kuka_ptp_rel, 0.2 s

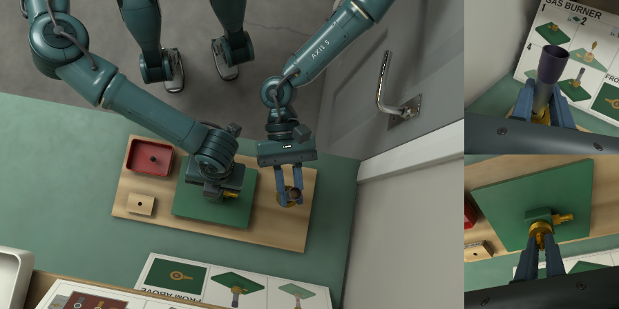R joints 92 1 -110 51 -90 72 -104, 616 -32 105, 22 -11 -97, 41 91 -1, 11. L joints 92 28 -118 91 2 -53 -68, 675 112 183, 96 -9 -27, -10 -100 0, 21. Torso joints 397. Base. Camera 683 -13 1016, -14 4 -99, 23 97 0

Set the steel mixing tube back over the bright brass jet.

R: PTP_REL {A1 0.30, A2 0.18, A3 0.02, A4 0.50, A5 -0.06, A6 0.06, A7 0.32}
R: GRIP(27.8)
L: PTP_REL {A1 0.04, A2 0.04, A3 0.00, A4 0.11, A5 0.00, A6 -0.07, A7 -0.01}
L: GRIP(9.6)
